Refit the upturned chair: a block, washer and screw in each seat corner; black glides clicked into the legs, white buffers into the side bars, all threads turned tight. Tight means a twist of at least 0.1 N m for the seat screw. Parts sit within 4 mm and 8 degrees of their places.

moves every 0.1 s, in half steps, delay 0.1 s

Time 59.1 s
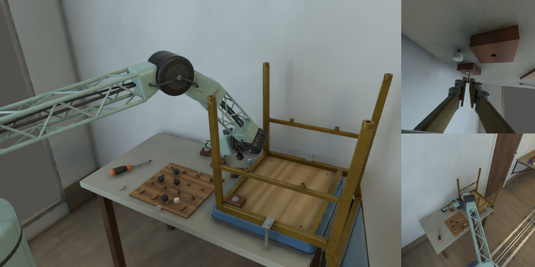C526 R496682601446541574419501441009e470563498

R500504500
R500506500
R500506500
R500506500
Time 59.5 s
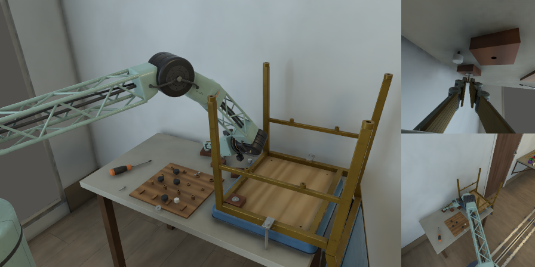C526 R497683601446541574420501441009e470564498

R500506500
R500504500
hold
hold
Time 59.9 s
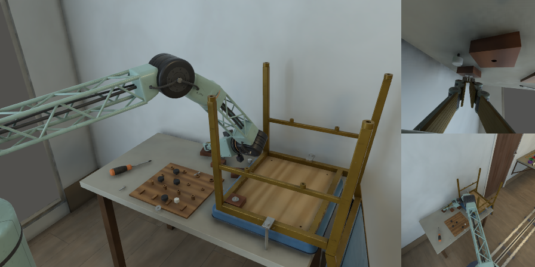C526 R497684601446541574420501441009e470566498

R500502500500500500512
hold
R500500500
hold
hold
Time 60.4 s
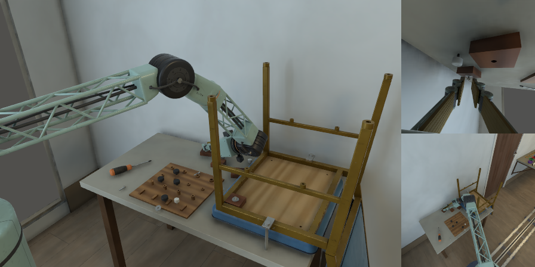C526 R497685601446541574420501441022e470566498

hold
hold
hold
R500484500
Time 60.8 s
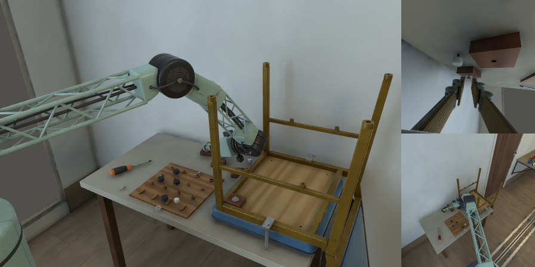C526 R497685601446541574420501441022e470566498

R500468500500500497500
R499458501493498487500
R497462503484494474540
R494476505473490459540
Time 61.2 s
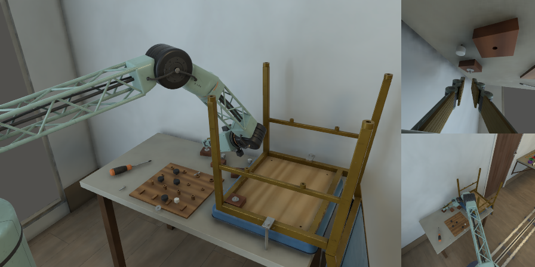C526 R496678601449546572420505440022e469558498

R494496505467488449540
R494504505465484445540
R496504504463482445500
R497504506460482447500
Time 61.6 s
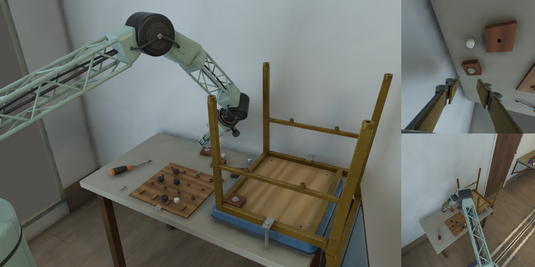C526 R495677602464575556431518430062e457535505

R495502507458482449500
R495502507461484455500
R497500506465484459500
R498502504466484463500
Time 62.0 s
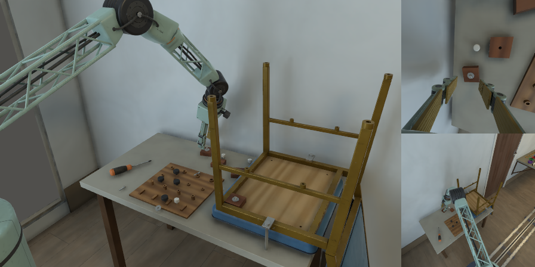C526 R494678603487594530447519417067e441521516

R497502506466484466500
R498502507466486466500
R498502507466486469500
R497502506469486472500
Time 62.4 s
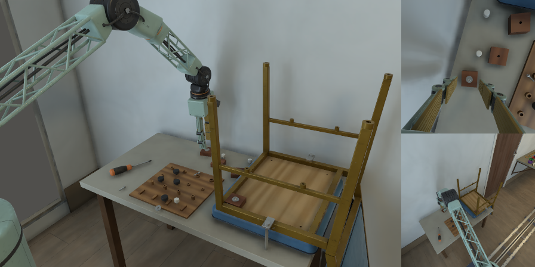C526 R493678604507599508461510408067e428519527

R498502504471488475500
R500500503482494484500
hold
hold
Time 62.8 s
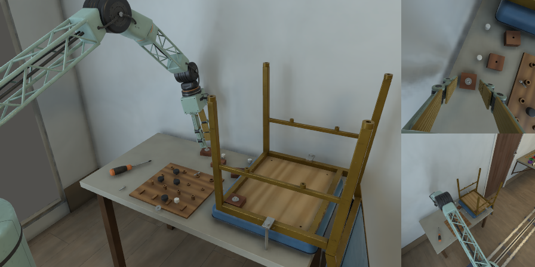C526 R493678605520598494468501405067e420522536

hold
hold
hold
R500518500
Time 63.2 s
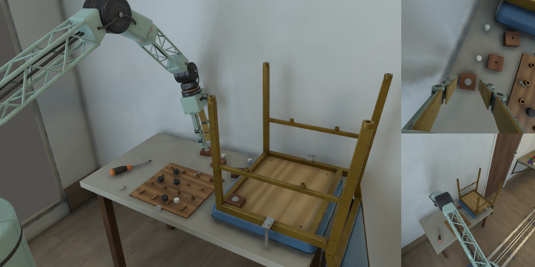C526 R493678605521598493468500405067e420522537

R500534500
R500542500
R500536500
R500526500
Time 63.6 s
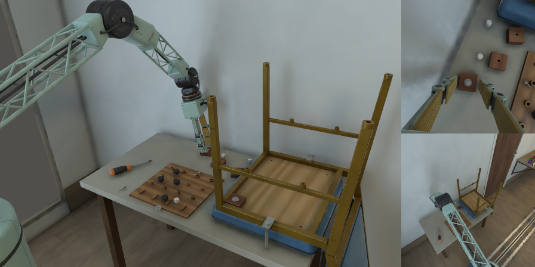C526 R493685605521598493468500405067e421527538

R500518500
R500506500
hold
hold
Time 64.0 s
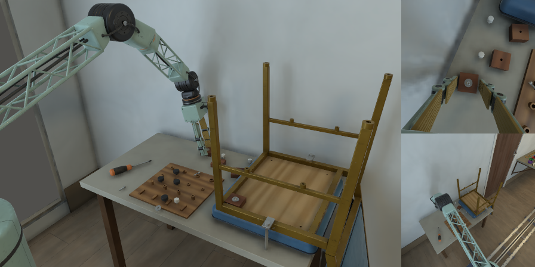C526 R493689605521598493468500405067e421529539

hold
R500500500500500500481
hold
hold
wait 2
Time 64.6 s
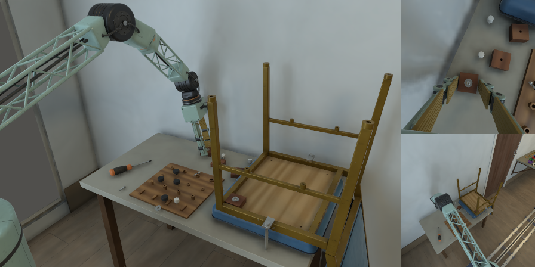C526 R493688605521598493468500405056e421529539

hold
hold
R500500500500500500492
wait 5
R500482500
R501462499
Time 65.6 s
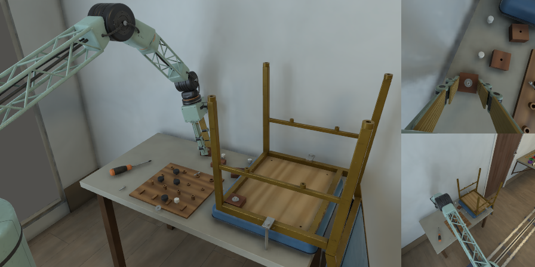C526 R493688605521598493468500405054e421529539

R506440486500506500500
R514438465501512501500
R530444435501522504500
R543460408503532506500
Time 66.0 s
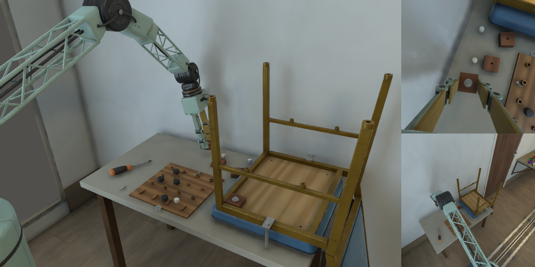C526 R494678601521597493464501407054e420520535

R550470394501538507500
R550466392503540506500
R550466392501540504500
R550468392498538504500
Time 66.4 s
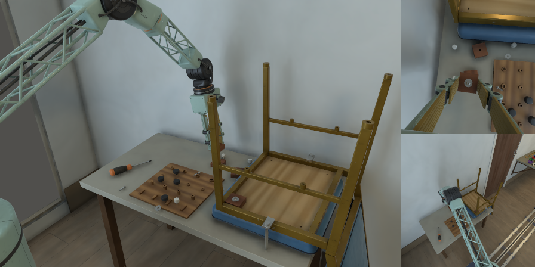C526 R506668577515598492438503422054e429510521

R550468392498538504500
R550470392498540504500
R550472392498540504500
R550478392497538503500
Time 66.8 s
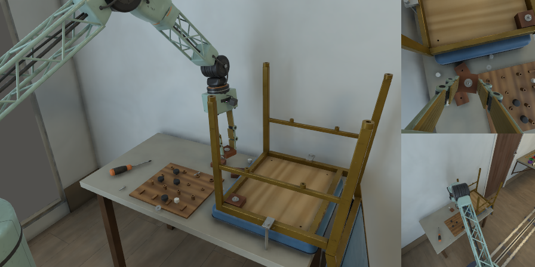C526 R517661553509599489418501443054e437504507

R551480390497538503500
R551482390497538503500
R552486392496538501500
R552490392496538501500
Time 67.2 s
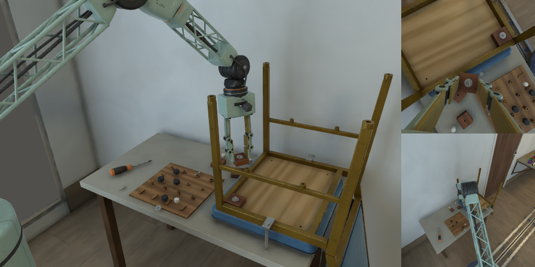C526 R528657529503599487405499470054e445501492

R551494390496538501500
R550496389496538501500
R551496390494538500500
R552498392493536498500
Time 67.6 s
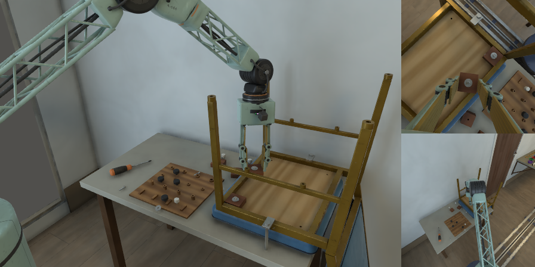C526 R539656505497599485400497499054e454502478

R551504390493536498500
R551504390494536500500
R553506389494536500500
R551508390493536498500
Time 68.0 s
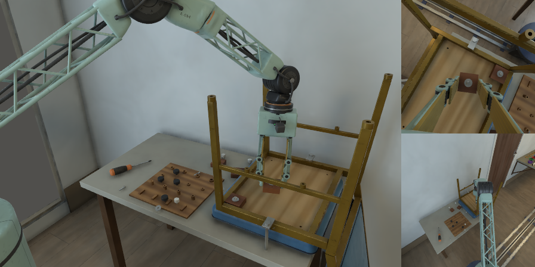C526 R550656481492598484404497527054e463507465

R548510396492534497500
R543510405492530497500
R534506431494522497500
R522506456496514498500
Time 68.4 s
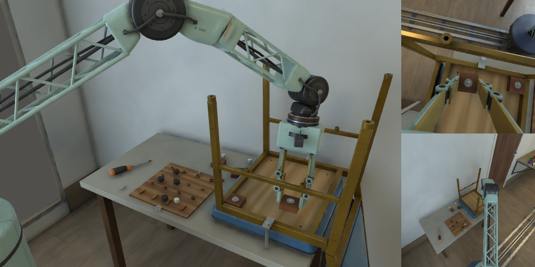C526 R560658459488598482414498550054e471514452

R511502479496506498500
hold
hold
hold
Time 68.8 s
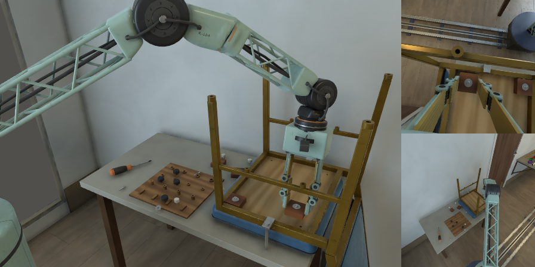C526 R562658455488598482416500554054e473517449

hold
hold
R499514493
R498530489
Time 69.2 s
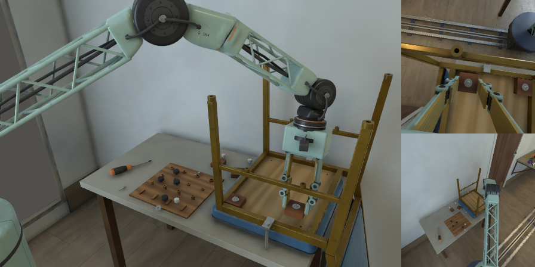C526 R562659455488597481416500554054e473517449

R499536490
R499530496
R499524499
R500520500
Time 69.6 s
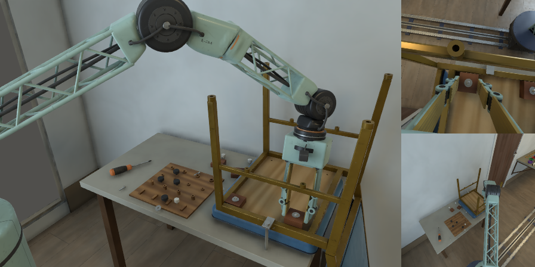C526 R562666453488597481416500554054e475520448

R501514501
R499510501
hold
R499502499
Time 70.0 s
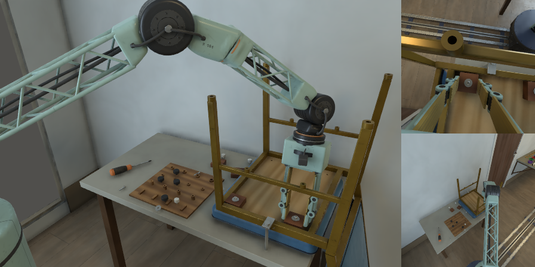C526 R562669453488597481416500554054e475522449

R499500496
R497500494
hold
R499500499499500501500
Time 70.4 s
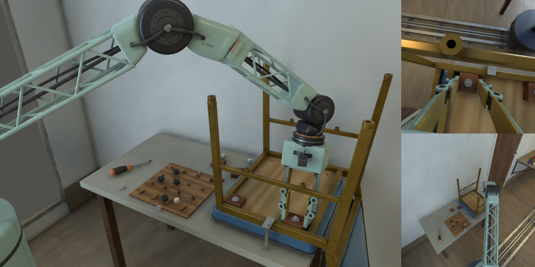C526 R562669453488598482416500554054e475521448

hold
hold
R499500499500500500510
R499500499500500500507
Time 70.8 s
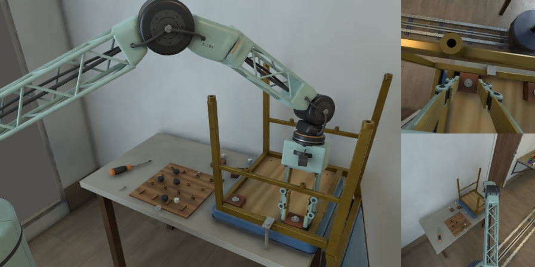C526 R562669453488597481416500554054e475522448

hold
hold
hold
hold
R499496501498498489500
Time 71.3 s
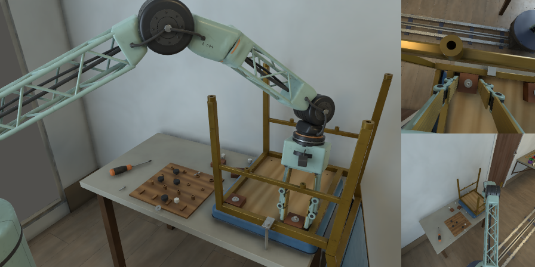C526 R561669452488597481416500554062e475521448

R496492504495496477500
R494484505494494473500
R497486503494496476500
R504492499496498484500
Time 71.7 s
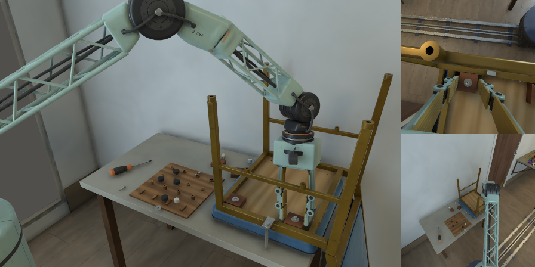C526 R561668453501598478415512552062e470512450

R512496495
R516502491
R516500488
R515500489
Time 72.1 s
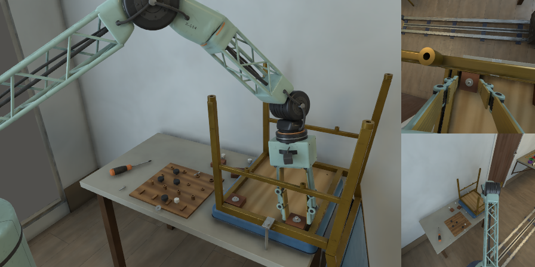C526 R563666452508597477416519551062e468509451

R512500492
R507500496
R506500497
hold
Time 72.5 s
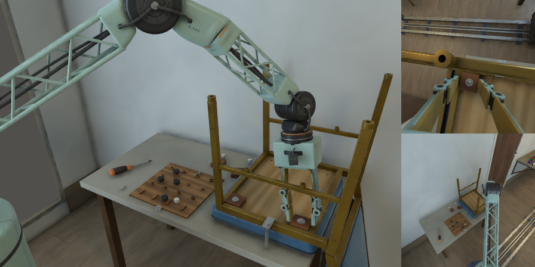C526 R565666450507597477416518551062e469510449

hold
R498484507
R495468515500498500468
R489450526499494501500
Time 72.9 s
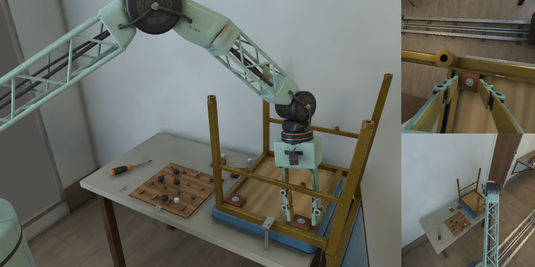C526 R565666450507597477416518551062e469510450

R483448535498488504500
R461462549498472510500
R437486561496454517500
R422502572495442521500
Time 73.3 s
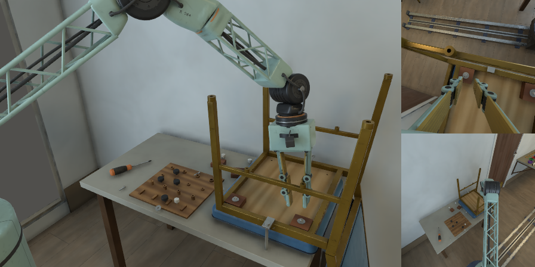C526 R561655458507597477410516540029e463502453

R415502576493438522500
R415504576495436524500
R413502577496436525500
R413502577498438527500
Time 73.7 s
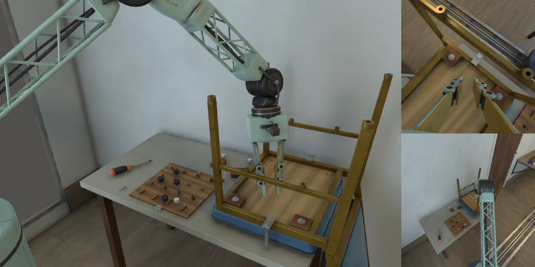C526 R543656474504597475400503495030e456496464

R414504574499438528500
R414508569500436527500
R413510562500438527500
R411512554500438527500
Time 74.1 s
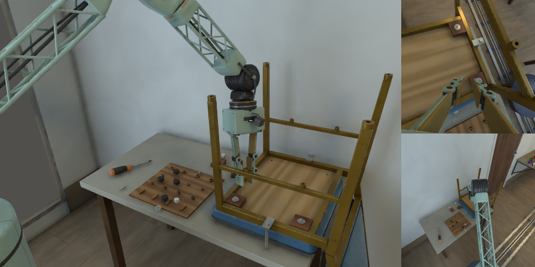C526 R524656490500597474415486449030e448492475

R410516547502438528500
R409518537505438528500
R410522532505438528500
R408524525505438528500
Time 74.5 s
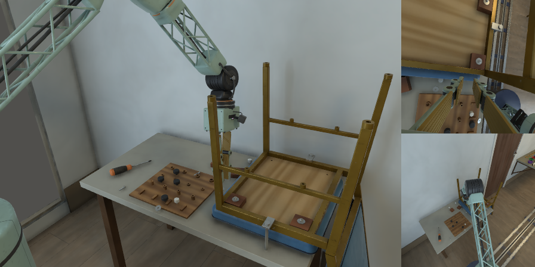C526 R505659501495596473452474416030e441490484

R407526520505438528500
R408528512506438527500
R408530506506438527500
R407534499507438529500
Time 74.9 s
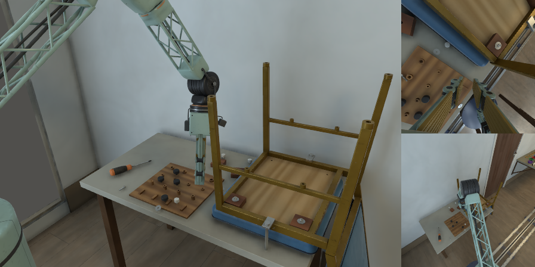C526 R485665505491595472502472404030e436488490

R404536496507438529500
R404538490507440529500
R406540486509440530500
R410540482510442529500
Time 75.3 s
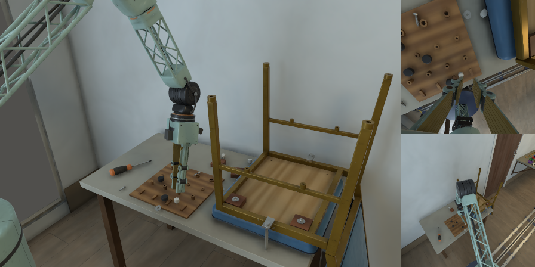C526 R464672504486595471551481416030e432488496

R417536481509448524500
R440526485506462519500
R461518490505478514500
R482508495502490509500
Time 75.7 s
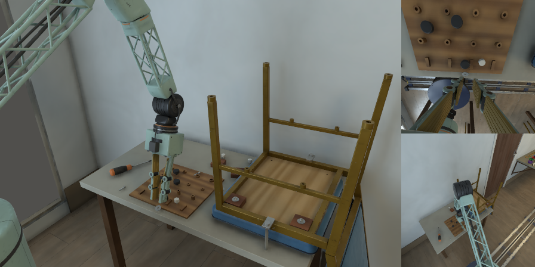C526 R448679501483594470579495439030e430490500

hold
hold
hold
R500516500
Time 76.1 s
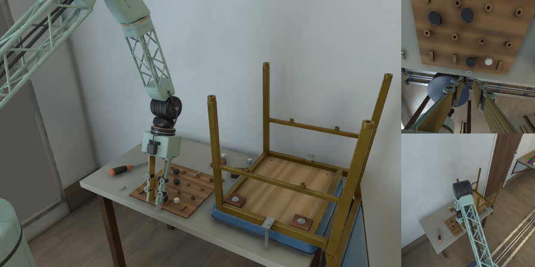C526 R445681500481593470584500446030e430490500

R500530500
R500536500
R500530500
R501522501
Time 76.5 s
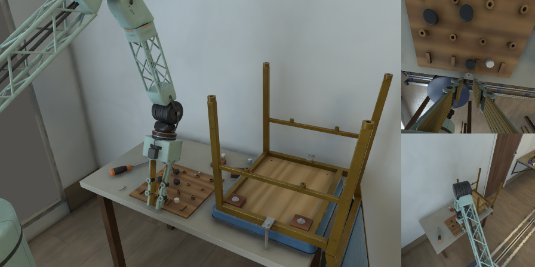C526 R445686500480593470584500445030e433495502

R501516501
hold
hold
hold
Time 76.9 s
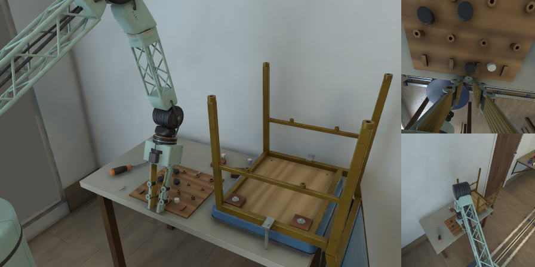C526 R445690500480593470584500445030e434498504

hold
R500500500500500500490
hold
hold
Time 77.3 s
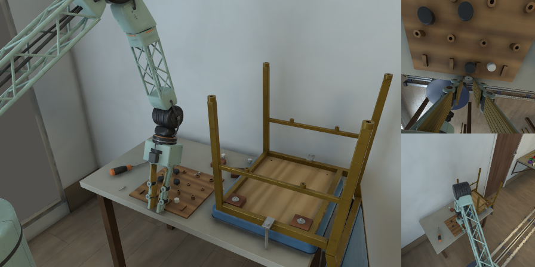C526 R445690500480593470584500445027e434498504

hold
hold
hold
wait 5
R497492500
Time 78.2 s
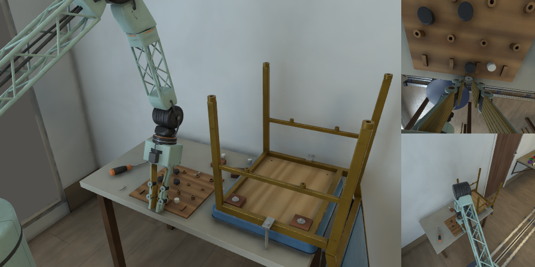C526 R445690500480593470584500445022e434498504

R497482500
R497470500
R497464503500498500500
R492464521501490499500
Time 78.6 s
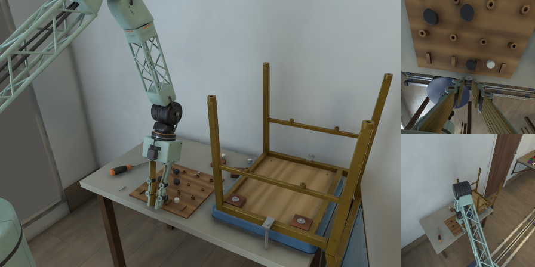C526 R444685500481593470584500445022e432494502

R488466543502478496500
R482472571499464493500
R476476595499454490500
R474478608498446489500
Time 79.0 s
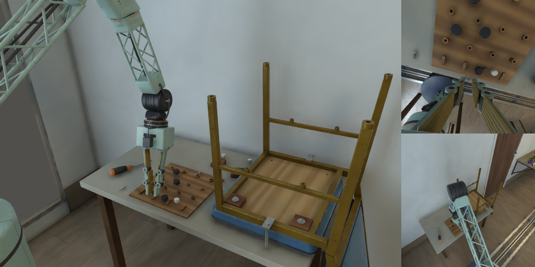C526 R441678512491594468593497464022e422488507

R474476611495444488500
R476478612492444488500
R474480611491444490500
R473482612488446490500
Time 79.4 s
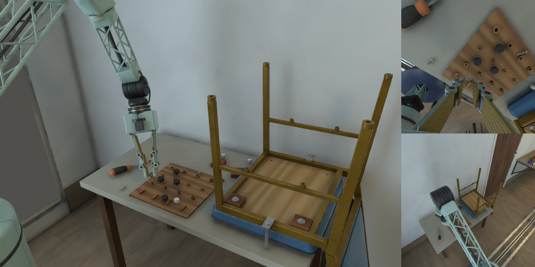C526 R436673536513592464599488506022e401487523

R474484614485446489500
R474486614482446489500
R474486611479448489500
R474488611475448488500
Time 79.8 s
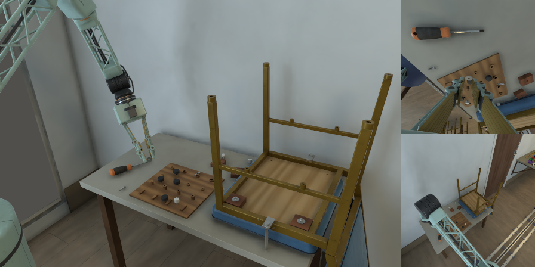C526 R430669561534586462587486546022e382492538

R477490611474450489500
R477490602472454490500
R481492591473460492500
R486496567479472492500
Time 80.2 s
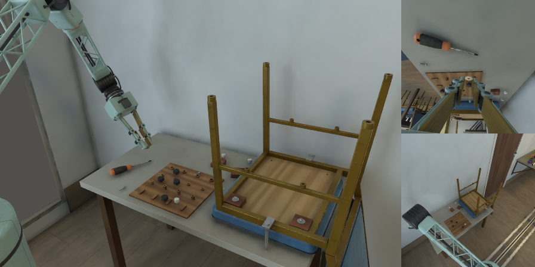C526 R425666582551576460568493573022e365504552

R491498541488482492500
R499500517496490496500
hold
R501500499
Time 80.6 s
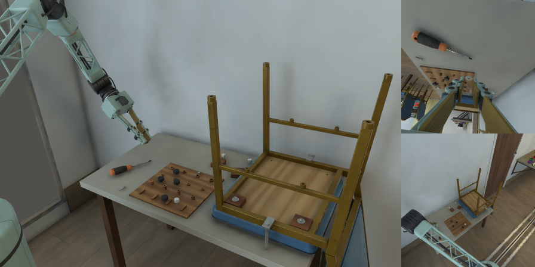C526 R423665593560569460556500583022e358511558

hold
hold
B496497500
B490491500
